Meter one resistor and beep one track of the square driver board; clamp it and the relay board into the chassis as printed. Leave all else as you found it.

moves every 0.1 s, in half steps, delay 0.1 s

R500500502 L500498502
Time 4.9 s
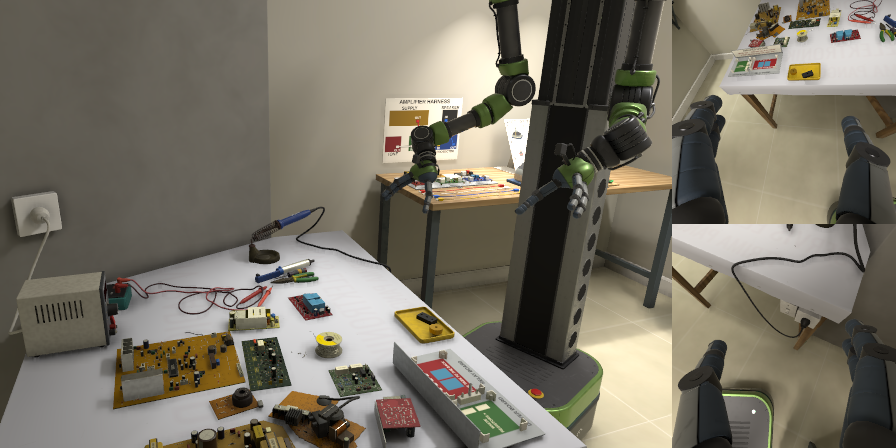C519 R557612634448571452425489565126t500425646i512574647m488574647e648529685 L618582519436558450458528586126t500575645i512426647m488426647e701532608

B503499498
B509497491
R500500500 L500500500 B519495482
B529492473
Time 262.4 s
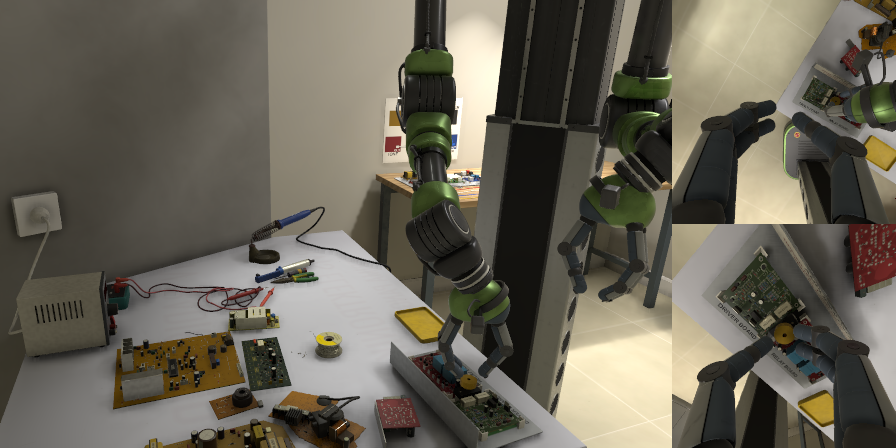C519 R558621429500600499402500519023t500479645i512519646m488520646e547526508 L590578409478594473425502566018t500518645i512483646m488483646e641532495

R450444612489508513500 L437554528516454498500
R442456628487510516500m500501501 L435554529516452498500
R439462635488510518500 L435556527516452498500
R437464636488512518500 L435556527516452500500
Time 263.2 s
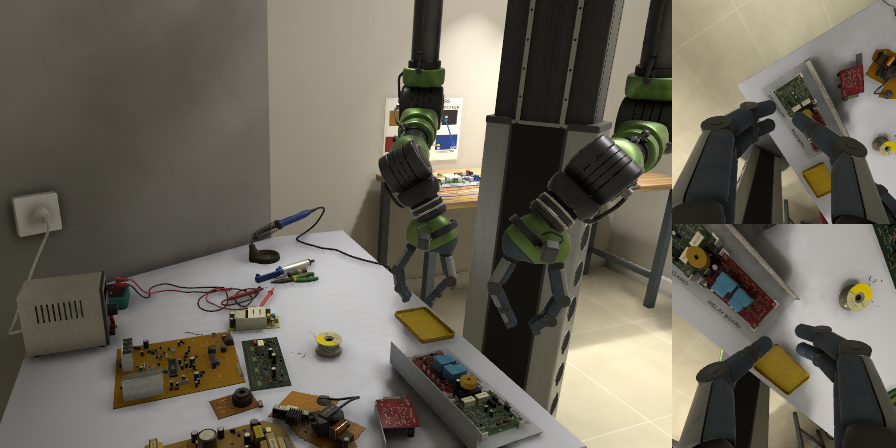C519 R540608465484598487405488530025t500478645i512521646m488521647e552533557 L571595417493598482402497520018t500518645i512483646m488483646e646532491

R440494639486512520500 L443560529516452500500
R440496639486512520500 L452566531515452500500
R444496636486510518500 L463574534516452498500
R450498620488510518500 L471578534516452498500
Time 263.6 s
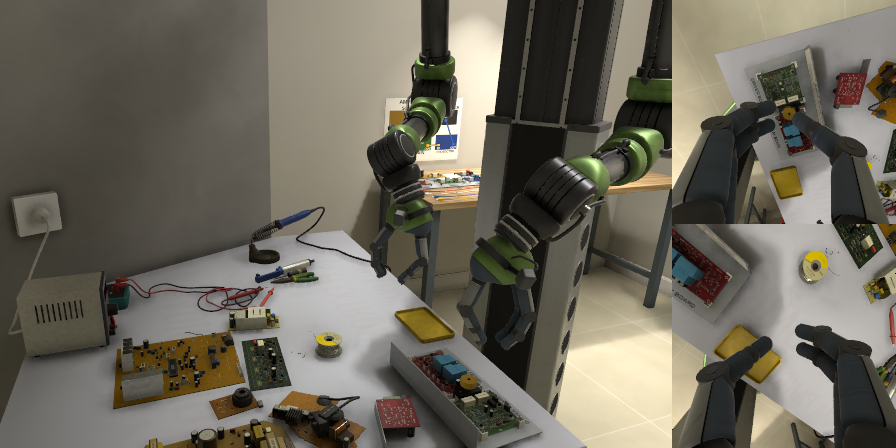C519 R530606486473594481409482537025t500478645i512521646m488521647e563528577 L562605421497599490400497494018t500518645i512483646m488483646e644533485

R461498597491508515500 L478578535516454500500
R476500562494506510500 L481570530513460501500
R487500532 L486556524511468501500
L489536515506480500500
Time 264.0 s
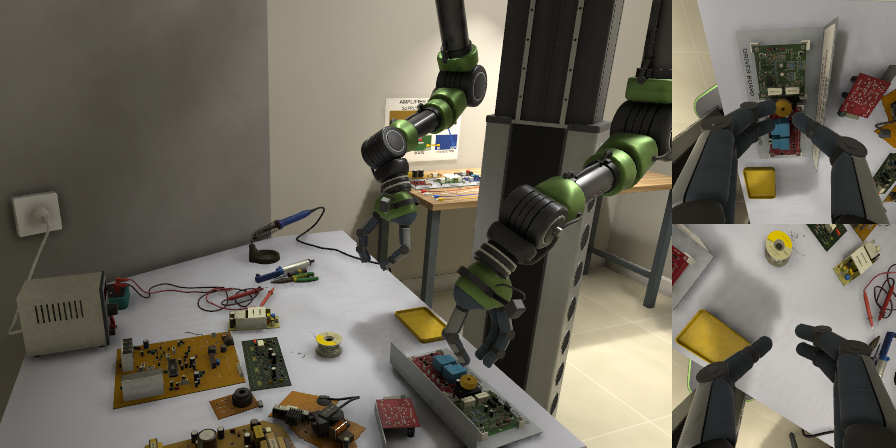C519 R524606501466591477412478541025t500478645i512521646m488521647e580521582 L558617427500600497405499470018t500518645i512483646m488483646e642533481

L494518510
L499506502502496500500
hold
hold
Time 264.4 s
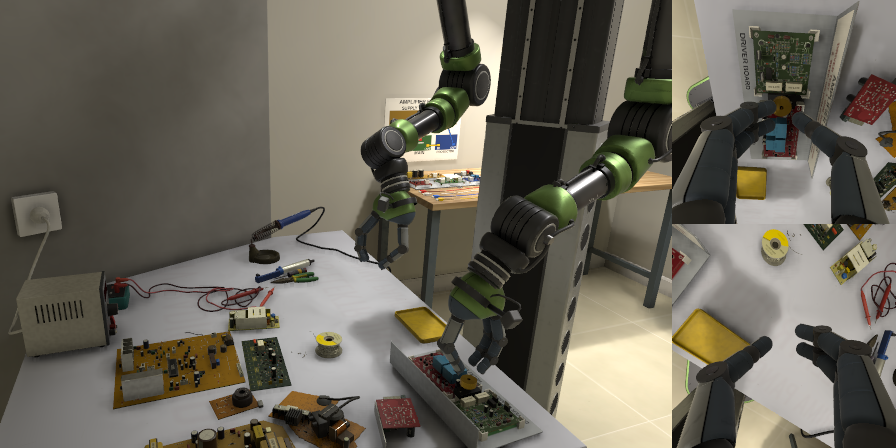C519 R523606502466591477412477542025t500478645i512521646m488521647e582521581 L557620428500600500407500464018t500518645i512483646m488483646e640534480

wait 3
L502500500
R502500500
hold
hold
L500500500
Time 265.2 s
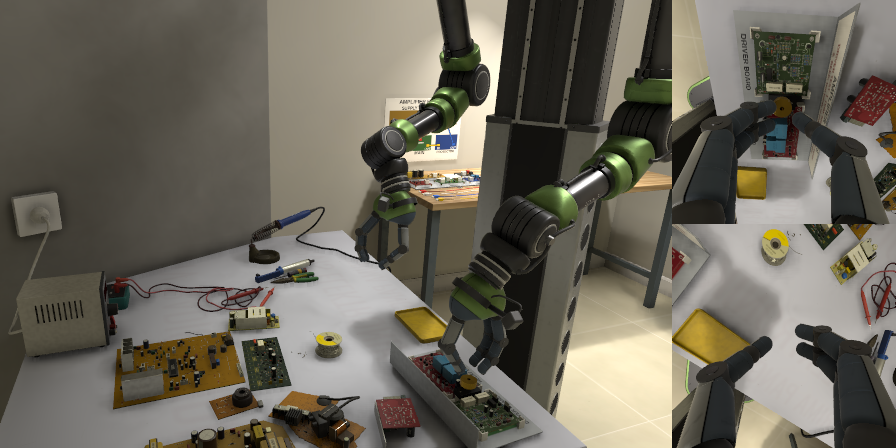C519 R524606501466591477412477542025t500478645i512521646m488521647e581521581 L558621428500600500407500464018t500518645i512483646m488483646e640534480

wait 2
L502506501500498500500
L502514501
L502520501
L502522501500498500500
